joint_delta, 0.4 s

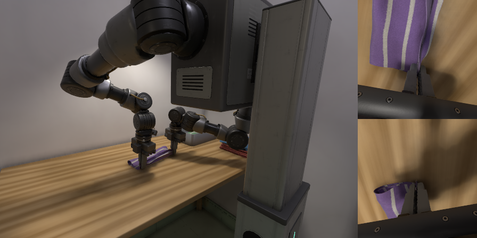R joints 8 2 -34 107 8 -107 110, 422 -91 22, 11 1 -99, -99 -10 -11, 3. L joints 74 15 -115 111 -68 -32 104, 390 121 21, 12 0 -99, -98 -16 -12, 5. Torso joints 825. Base. Camera -255 498 391, 72 -66 -21, -67 -74 2

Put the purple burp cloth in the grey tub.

R533544443598489467591497 L593458460594465464615495 B500500500
